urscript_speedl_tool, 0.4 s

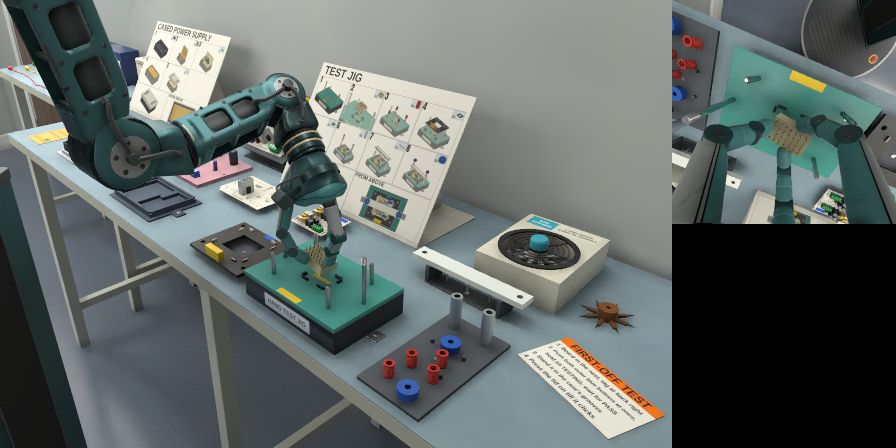R -28 469 796, 8 99 -11, -56 14 82, 33, tips 0 -23 151, 22 13 152, -23 13 152. Base. Camera 567, 0 46 89, 100 1 0

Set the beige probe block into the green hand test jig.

speedl(in_tool([-0.006, 0.004, 0.028, 0.38, -0.01, -0.10]), a=5)
rq_move(223)
set_thumb([0.000, 0.000, 0.000])
set_index([0.000, 0.000, 0.000])
set_middle([0.000, 0.002, 0.001])
set_base([0.000, 0.000, 0.000])
